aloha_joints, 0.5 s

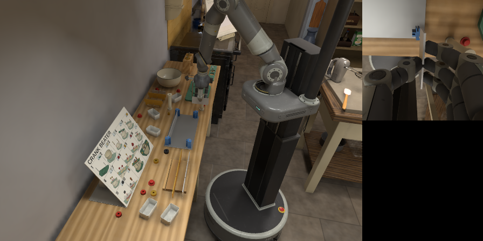R joints 26 34 -31 133 35 21 23, 270 -339 174, -4 -10 -99, -49 -86 10, 0, tips 0 -11 175, 30 9 177, 0 9 177, -30 9 177. Torso joints 930. Base. Camera 847 910 1036, -27 -75 -61, -94 33 1
[0.451, 0.600, -0.547, 2.313, 0.619, 0.371, 0.406, 0.00, 0.000, -0.011, 0.175, 0.030, 0.009, 0.177, 0.000, 0.009, 0.177, -0.030, 0.009, 0.177, 0.930, 0.000, 0.000, 0.000]

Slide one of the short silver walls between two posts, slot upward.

[0.596, 0.691, -0.381, 2.306, 0.755, 0.232, 0.341, 0.00, 0.000, 0.008, 0.165, 0.030, -0.002, 0.172, 0.000, -0.001, 0.173, -0.030, -0.002, 0.172, 0.930, 0.000, 0.000, 0.000]
